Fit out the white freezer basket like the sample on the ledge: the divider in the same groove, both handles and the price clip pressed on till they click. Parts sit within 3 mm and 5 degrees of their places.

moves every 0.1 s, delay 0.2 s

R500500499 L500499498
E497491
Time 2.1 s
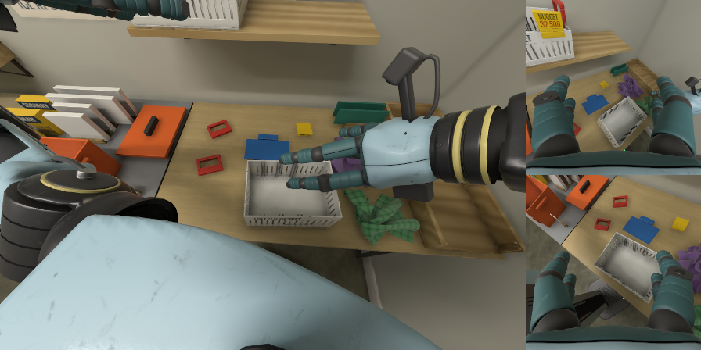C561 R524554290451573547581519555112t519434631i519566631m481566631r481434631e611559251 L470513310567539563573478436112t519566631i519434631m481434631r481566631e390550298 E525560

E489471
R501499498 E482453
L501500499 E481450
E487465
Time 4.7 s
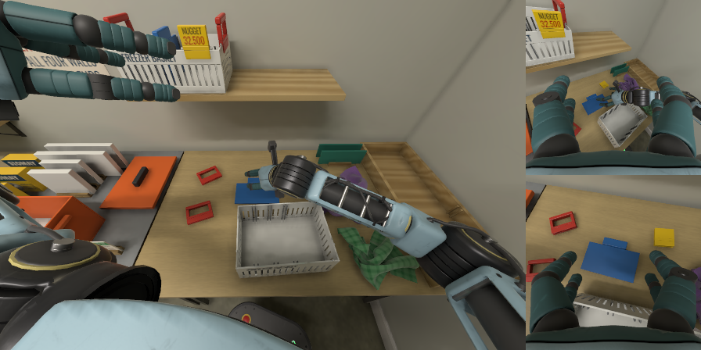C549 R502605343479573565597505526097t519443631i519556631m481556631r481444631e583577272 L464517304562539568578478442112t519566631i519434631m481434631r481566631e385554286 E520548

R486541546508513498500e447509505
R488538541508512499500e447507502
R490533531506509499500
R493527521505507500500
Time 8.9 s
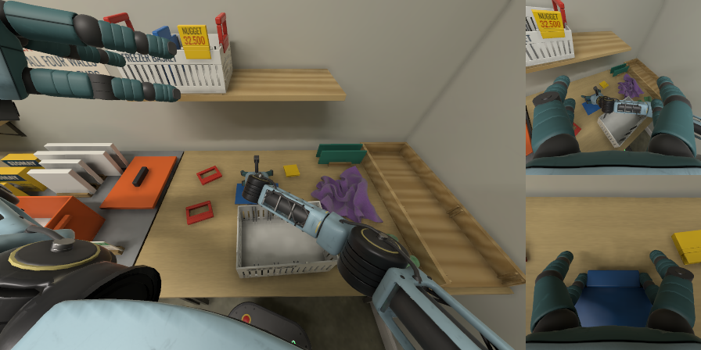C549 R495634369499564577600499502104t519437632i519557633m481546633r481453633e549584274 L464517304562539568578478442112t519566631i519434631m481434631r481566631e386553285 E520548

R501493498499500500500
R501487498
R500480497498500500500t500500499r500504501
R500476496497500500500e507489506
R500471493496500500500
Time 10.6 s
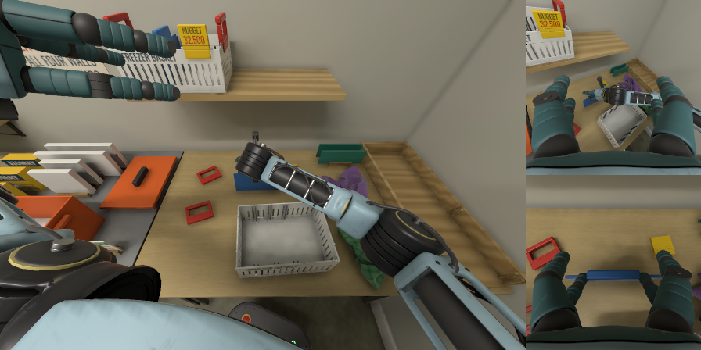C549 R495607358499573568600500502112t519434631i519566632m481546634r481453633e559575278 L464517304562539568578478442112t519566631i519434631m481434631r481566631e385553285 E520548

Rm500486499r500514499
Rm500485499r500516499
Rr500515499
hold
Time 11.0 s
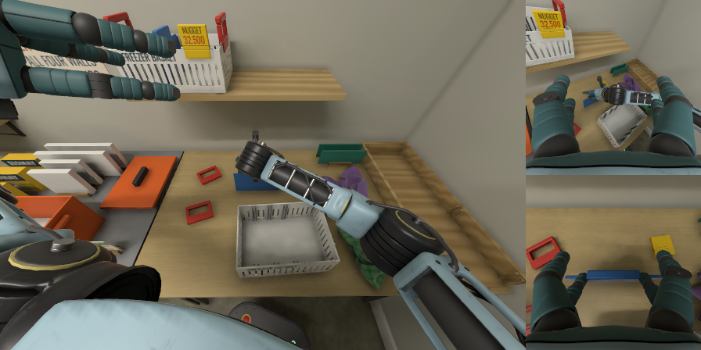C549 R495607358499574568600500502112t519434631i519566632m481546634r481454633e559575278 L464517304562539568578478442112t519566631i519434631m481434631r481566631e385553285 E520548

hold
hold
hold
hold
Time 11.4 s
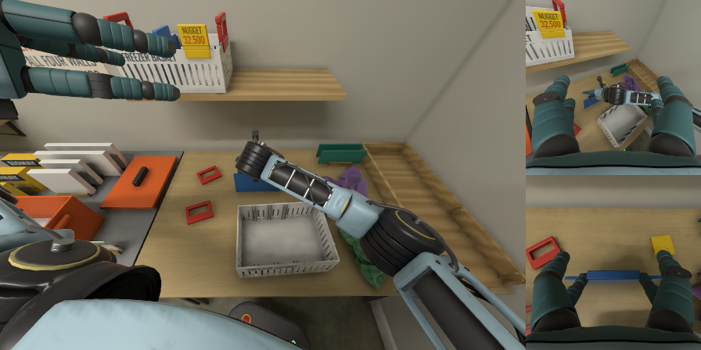C549 R495607358499574568600500502112t519434631i519566632m481546633r481454633e559575278 L464517304562539568578478442112t519566631i519434631m481434631r481566631e385553285 E520548

hold
R501486497499496501500
R502472494497490501500
R505456488495481502500
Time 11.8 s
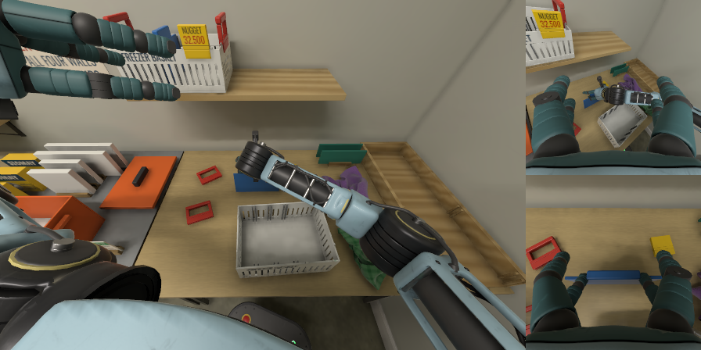C549 R495607358499574568600500502112t519434631i519566632m481546633r481454633e559575278 L464517304562539568578478442112t519566631i519434631m481434631r481566631e385553285 E520548

R508448480493472503500e534483501
R511446471493465504500
R512450462494460504500
R514457454497459504500
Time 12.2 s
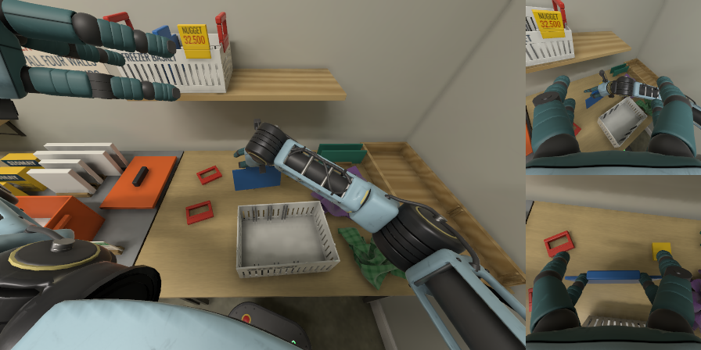C549 R496595355485577562598502521112t519434631i519566632m481546633r481454633e566571279 L464517304562539568578478442112t519566631i519434631m481434631r481566631e386553285 E520548

R514464447500458504500
R515474442503458504500
R515482438505457504500
R515492436507457504500
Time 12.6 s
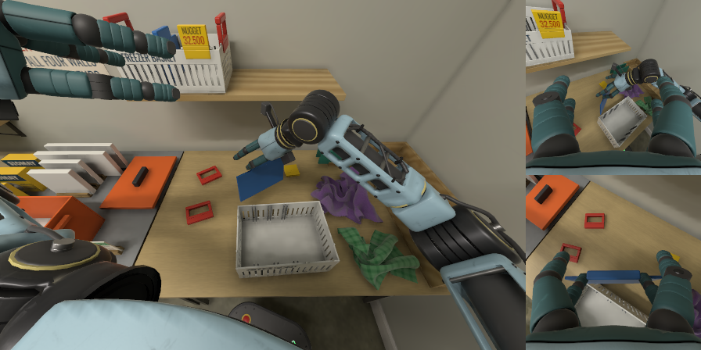C549 R499579340455578544576508564112t519434631i519566632m481546633r481454633e580570276 L464517304562539568578478442112t519566631i519434631m481434631r481566631e385554286 E520548

R514500436508457505500
R512508441508460506500
R509513449508464506500
R506516460507471505500
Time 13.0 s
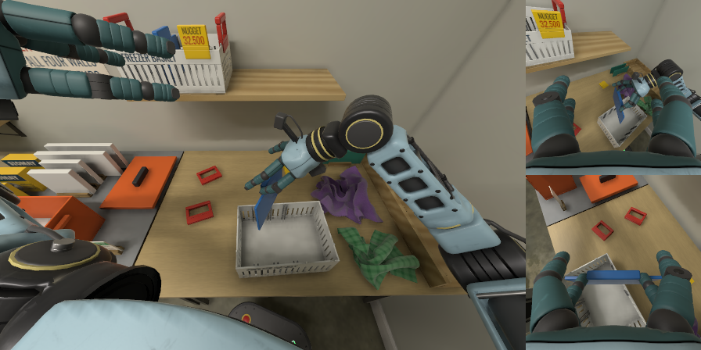C549 R504575318435573522535503594112t519434631i519566632m481546633r481454633e592576268 L464517304562539568578478442112t519566631i519434631m481434631r481566631e385554286 E520548

R504516471505478504500
R502512483502487503500
hold
R501502497500498500500
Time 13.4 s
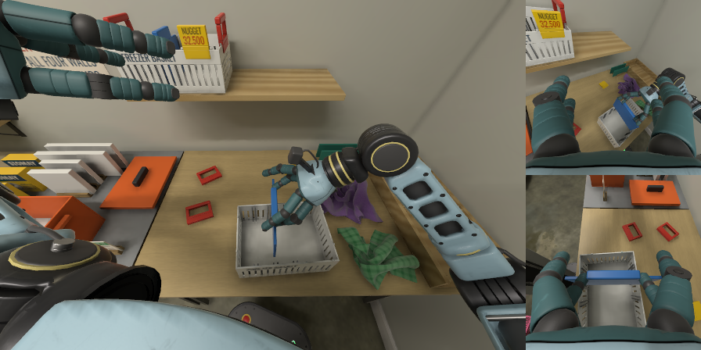C549 R506580303426567503499495600112t519434631i519566632m481546633r481454633e596584260 L464517304562539568578478442112t519566631i519434631m481434631r481566631e385554286 E520548

R501500498
hold
hold
hold
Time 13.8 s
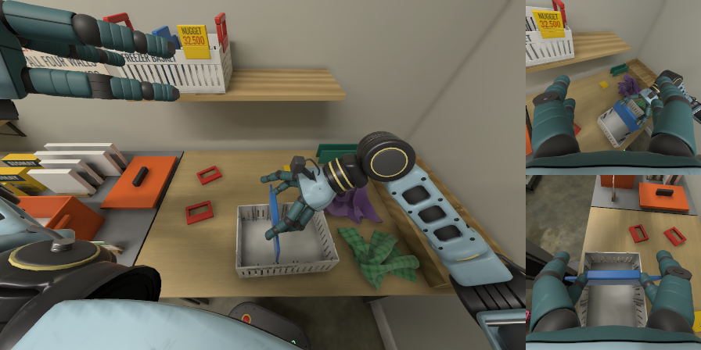C549 R506582301425566499493494600112t519434631i519566632m481546633r481454633e597585259 L464517304562539568578478442112t519566631i519434631m481434631r481566631e385554286 E520548

R501499498500500501500
hold
R501501498501500502500
R501503498
R501504498
R501504498
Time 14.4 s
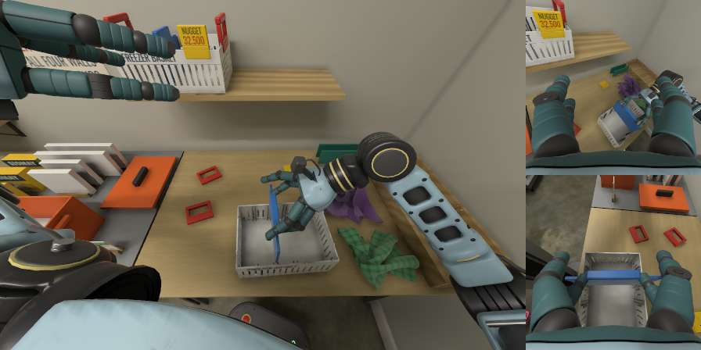C549 R506582301424565499493494600112t519434631i519566632m481546633r481454633e597586258 L464517304562539568578478442112t519566631i519434631m481434631r481566631e385554286 E520548

R500504497
R500504497
R501504497
R501504497
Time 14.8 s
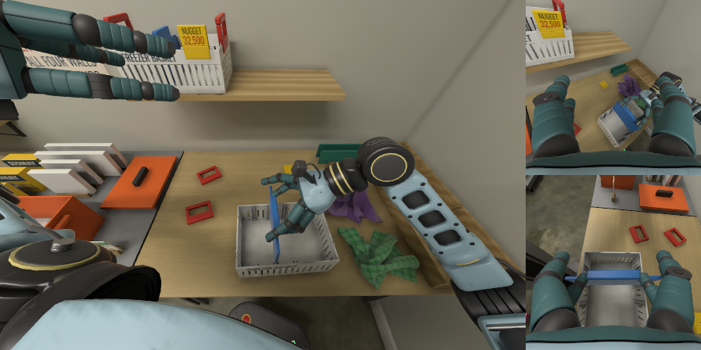C549 R506584300424565499493493600112t519434631i519566632m481546633r481454633e597587257 L464517304562539568578478442112t519566631i519434631m481434631r481566631e385554286 E520548

R501504499499500500500
R500505501498500500500
R500505502497500500500
R500505503497500499500
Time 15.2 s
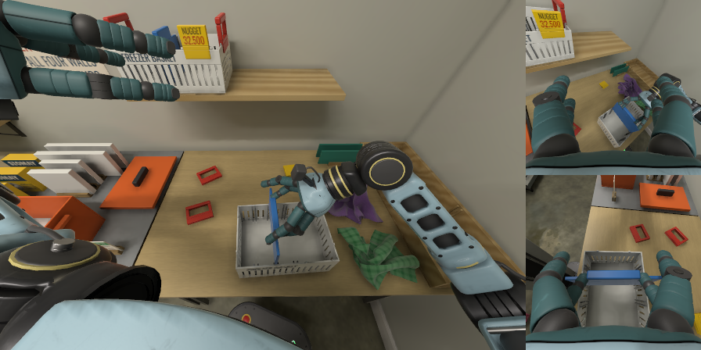C549 R506585300424565499493494600112t519434631i519566632m481546633r481455633e597588256 L464517304562539568578478442112t519566631i519434631m481434631r481566631e385554286 E520548

R500504503496500499500
R501503502
R501501500
hold
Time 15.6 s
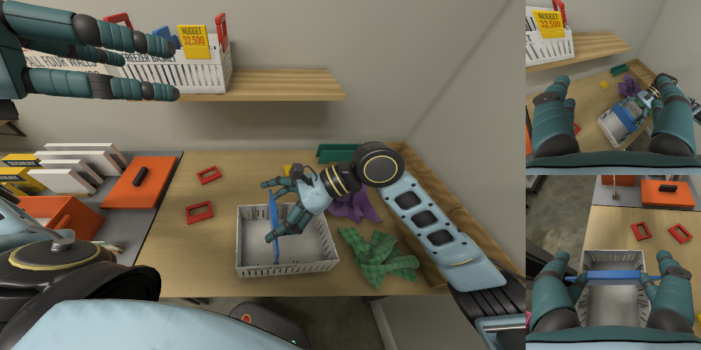C549 R506587301424565496493498600112t519434631i519566632m481546633r481455633e596588257 L464517304562539568578478442112t519566631i519434631m481434631r481566631e385554286 E520548

hold
R501510499
R501521499
R501528499
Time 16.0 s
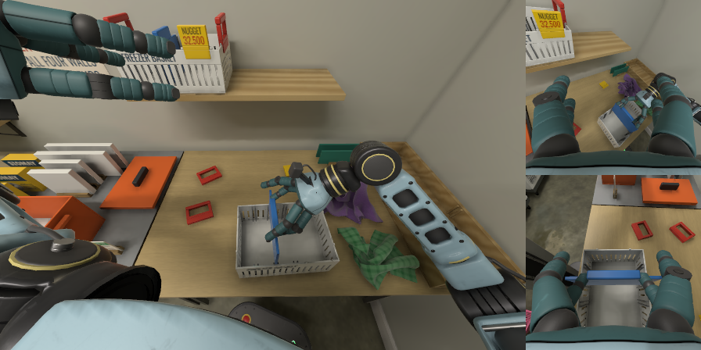C549 R506588302424565496493499600112t519434631i519566632m481546633r481455633e596588257 L464517304562539568578478442112t519566631i519434631m481434631r481566631e385554286 E520548

R501529498
R500527498
R500525498
R501522499
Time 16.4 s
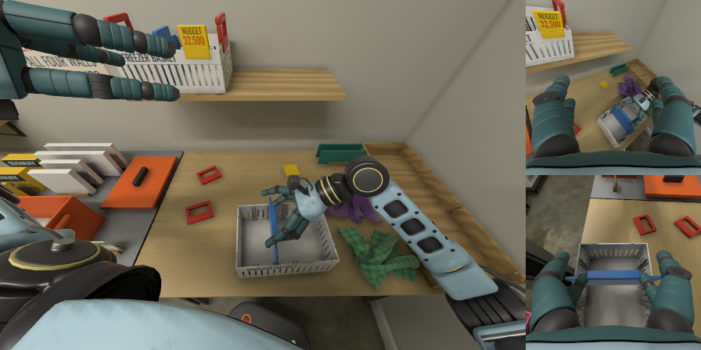C549 R506597302424565495493499600112t519434631i519566632m481546633r481455633e596591254 L464517304562539568578478442112t519566631i519434631m481434631r481566631e385554286 E520548

R501519499
R501515499
R501512498
R501507498
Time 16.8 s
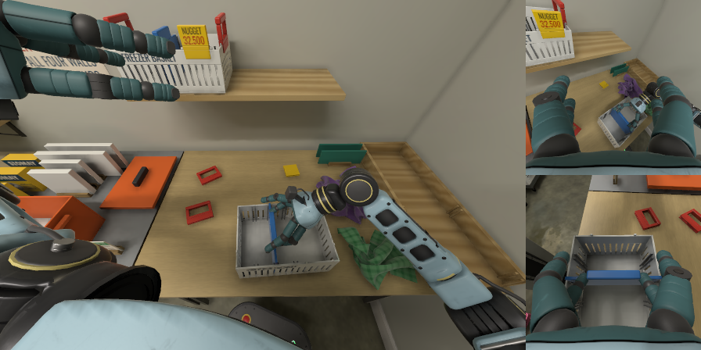C549 R506605302424565495493499600112t519434631i519566632m481546633r481455633e596594251 L464517304562539568578478442112t519566631i519434631m481434631r481566631e385554286 E520548

hold
R500500499
hold
hold
hold
